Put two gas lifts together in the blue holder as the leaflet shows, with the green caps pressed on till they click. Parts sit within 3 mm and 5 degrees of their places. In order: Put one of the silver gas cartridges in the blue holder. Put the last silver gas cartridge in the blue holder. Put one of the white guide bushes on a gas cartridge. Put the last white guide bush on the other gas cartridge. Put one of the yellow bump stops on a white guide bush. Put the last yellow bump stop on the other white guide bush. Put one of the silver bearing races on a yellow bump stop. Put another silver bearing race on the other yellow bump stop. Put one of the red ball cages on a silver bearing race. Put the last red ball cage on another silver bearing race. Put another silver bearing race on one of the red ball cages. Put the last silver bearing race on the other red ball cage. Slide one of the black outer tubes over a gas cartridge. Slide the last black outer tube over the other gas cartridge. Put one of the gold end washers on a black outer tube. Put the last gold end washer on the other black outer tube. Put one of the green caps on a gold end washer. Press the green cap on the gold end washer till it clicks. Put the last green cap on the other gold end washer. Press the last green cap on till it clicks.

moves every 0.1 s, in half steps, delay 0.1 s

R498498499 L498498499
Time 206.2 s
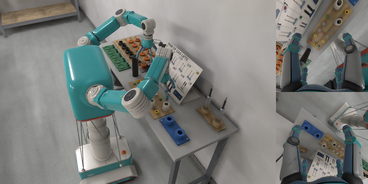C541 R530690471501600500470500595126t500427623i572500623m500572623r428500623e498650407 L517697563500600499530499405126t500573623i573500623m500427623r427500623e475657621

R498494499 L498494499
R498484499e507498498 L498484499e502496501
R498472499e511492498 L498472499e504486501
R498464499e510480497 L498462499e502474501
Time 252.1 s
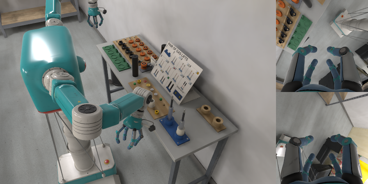C541 R487698395469581451410459489062t500462623i538500623m500538623r462500623e458632369 L429667616501600500531500405040t500527623i526500623m500474623r473500623e361624639

B500500472
R495496496 B500499460
L501498498 B500498450
B500497441
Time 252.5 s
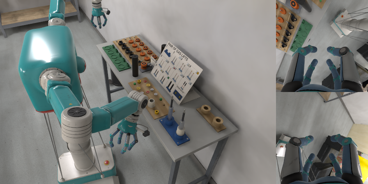C541 R479698389466581453409459495062t500462623i538500623m500538623r462500623e448632365 L438667613501600500523499403040t500527623i526500623m500474623r473500623e372624641

R500500500 B500496432
B500495427
R496498499 B500493424
L501498498 B500491424
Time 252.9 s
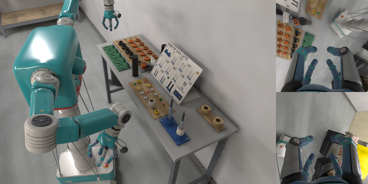C541 R456698375457581461410459513062t500462623i538500623m500538623r462500623e422632357 L459667603500600499504499400040t500527623i526500623m500474623r473500623e400624643

B501489424
B502487427
B502485433
B503484444
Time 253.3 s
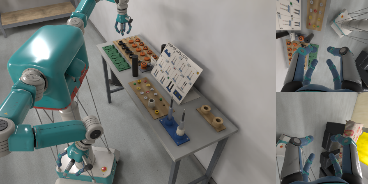C541 R427698364450581471415459532062t500462623i538500623m500538623r462500623e389631355 L480667586500600499482499402040t500527623i526500623m500474623r473500623e431624639

R502496501 B503482455
L499498502 B502481470
R502498501 B502480482
L495496502
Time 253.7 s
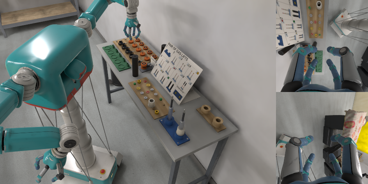C541 R409698361446581478420459544062t500462623i538500623m500538623r462500623e370631357 L493667573500600500469500405040t500527623i526500623m500474623r473500623e451624632

R497498501 L496496501 B508478500
B521478502
R508500496 L505500498 B536479514
B547481520
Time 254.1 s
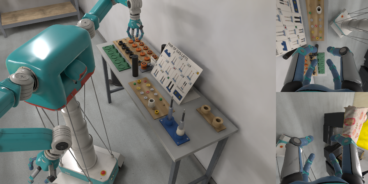C541 R404698359446582481422460548062t500462623i538500623m500538623r462500623e367631357 L499667566501600499464499407040t500527623i526500623m500474623r473500623e463624627

B552482522
B553483522
B548484522
B538484522
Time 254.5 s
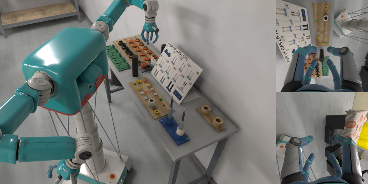C541 R426698350445581481423459548062t500462623i538500623m500538623r462500623e387632349 L522667557500600499463499407040t500527623i526500623m500474623r473500623e483624619

B524485523
hold
hold
hold
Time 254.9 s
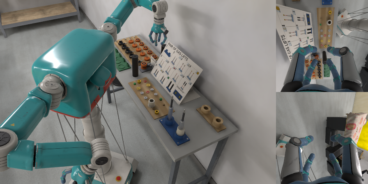C541 R440699346445581480422459546062t500462623i538500623m500538623r462500623e400632344 L530667556500600500466500406040t500527623i526500623m500474623r473500623e489624617

hold
hold
hold
hold
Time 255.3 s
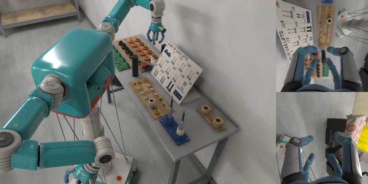C541 R441698347446581479421459545062t500462623i538500623m500538623r462500623e402632343 L528667557500600499467500406040t500527623i526500623m500474623r473500623e488624617

hold
hold
hold
R511482510503500492500 L499522491497498503500t500506500i507500500m500493500r493500500 B500500500
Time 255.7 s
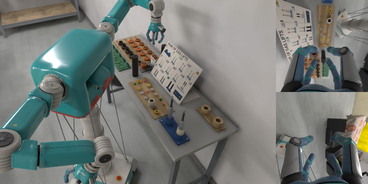C541 R441698347446581479421459545062t500462623i538500623m500538623r462500623e402632343 L528667557500600499467499406040t500527623i526500623m500474623r473500623e487624617

R519464524506500485500 L495548483495496507500t500512500i513500500m500488500r488500500
R528450534509500476500 L494574475491492512500i512500500
R537442539511500470500 L496592469488490515500
R539440540512500468500 L496598464487488517500
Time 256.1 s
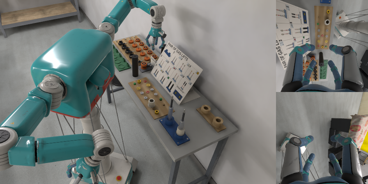C541 R445692351455588483417466544062t500462623i538500623m500538623r462500623e400629344 L527677554495600496470494405058t500536623i535500624m500465623r465500623e490626617

R537442539512500466500 L494600464487488519500
R535442538514500467500 L496602464485486518500
R535442538514500467500 L496602464485486518500
R536446536511500470500 L493600466484486520500
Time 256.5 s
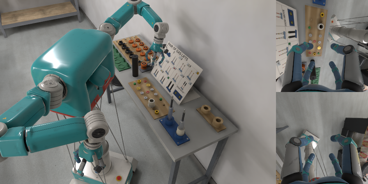C541 R454680360478597491410483541062t500462623i538500623m500538623r462500623e395625346 L526700546482597485481481404064t500539623i539500623m500462623r462500623e498634614

R533450533510500474500 L493602466484486520500e535554481
R524460528508500479500 L496602464484486520500e533560480
R517470519505500487500 L496600464485488518500e533566474
R509484510503500492500 L493600466485488518500
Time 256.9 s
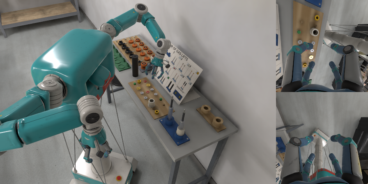C541 R462670368498600499408498540062t500462623i538500623m500538623r462500623e393623347 L525722537469591471495468405064t500539623i539500623m500462623r461500623e506647610

R503494503 L493600466487488517500
L495594466488488515500
L496582471490490511500
L495560479493494508500
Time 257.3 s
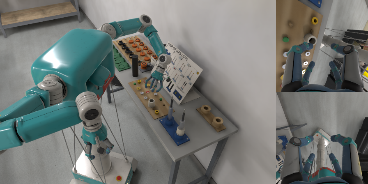C541 R463668369501600500408501540062t500462623i538500623m500538623r462500623e394623347 L524744529461582459509459409064t500539623i539500623m500462623r461500623e511663604

R497498501 L497540486496496505500
L498520493
L499504497
L498498499500500500500
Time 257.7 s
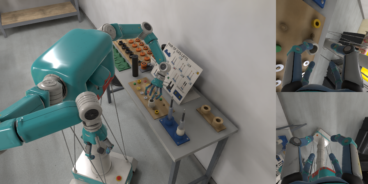C541 R463668369501600500408501540062t500462623i538500623m500538623r462500623e394623347 L523754526458579455514456411064t500539623i539500623m500462623r461500623e512672600

hold
hold
L499496502
hold
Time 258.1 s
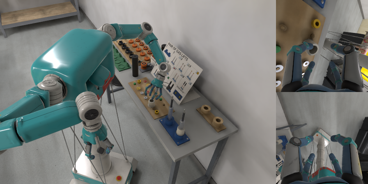C541 R463668369501600500408501540062t500462623i538500623m500538623r462500623e394623347 L523755525458579455514456411064t500539623i539500623m500462623r461500623e512672600

hold
L504510501
L508524503
L505536504
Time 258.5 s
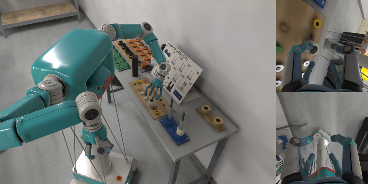C541 R463668369501600500408501540062t500462623i538500623m500538623r462500623e394623347 L524755526459579455514456411064t500539623i539500623m500462623r461500623e512673600

L500542500
L498542499
L497538501t500496500i495500500m500505500r504500500
L499528502t500495500r505500500
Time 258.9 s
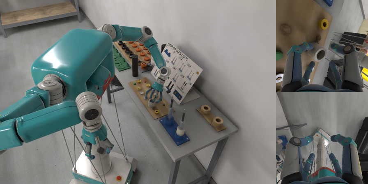C541 R463668369501600500408501540062t500462623i538500623m500538623r462500623e394623347 L524764526458579455514456411064t500539623i539500623m500462623r461500623e512679597

L500518500i495500500m500505500r505500500
Lt500495500i494500500m500506500r505500500
Lt500495500i494500500m500506500r506500500
Lt500495500i494500500m500506500
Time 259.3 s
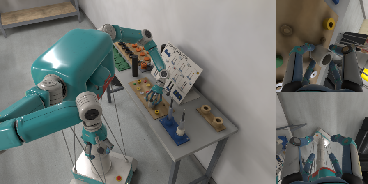C541 R463668369501600500408501540062t500462623i538500623m500538623r462500623e394623347 L524769526458579455514456411054t500534623i534500624m500467623r466500623e511682595

L499498502t500495500i494500500m500506500r506500500
Lt500499499i498500499m500502499r502500499
Lt500494498i490500497m500509497r510500497
Lt500489496i483500494m500516494r517500494
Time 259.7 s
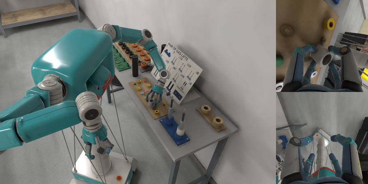C541 R463668369501600500408501540062t500462623i538500623m500538623r462500623e394623347 L525769526459579455514456411046t500530624i530500624m500471624r469500624e511682595

Lt500485495i478500492m500521492r521500492
Li479500492m500520492
hold
L498496499
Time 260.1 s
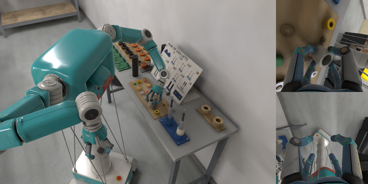C541 R463668369501600500408501540062t500462623i538500623m500538623r462500623e394623347 L525769526459579455514457411042t500528623i528500623m500473623r471500623e511682595

L498480499
L501460498
L508432490
L513412481
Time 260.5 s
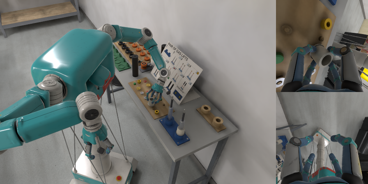C541 R463668369501600500408501540062t500462623i538500623m500538623r462500623e394623347 L525765526459579455514457411042t500528623i528500623m500473623r472500623e512679597

L524404470501500498500
L533404463e526450488
L537406458503500499500
L540406455
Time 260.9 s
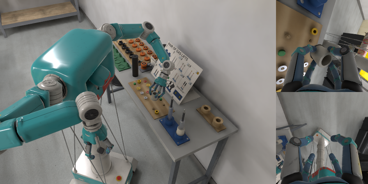C541 R463668369501600500408501540062t500462623i538500623m500538623r462500623e394623347 L530746520459580455514457411042t500528623i528500623m500473623r472500623e515668597

L541408453
L540410455503500499500
L539408452
L539410451503500499500
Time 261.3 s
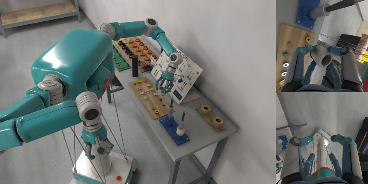C541 R463668369501600500408501540062t500462623i538500623m500538623r462500623e394623347 L539726510460581457513458410042t500528623i528500623m500473623r472500623e521660591

L538414444
L535420438501498498500
L527438431
L520460428501500498500
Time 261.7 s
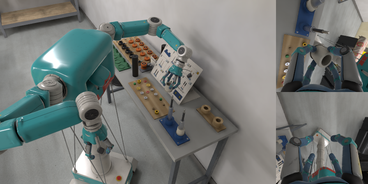C541 R463668369501600500408501540062t500462623i538500623m500538623r462500623e394623347 L547708498461582458513459410042t500528623i528500623m500473623r472500623e527654580

L511482440
L504494459501500498500
L501498481
hold
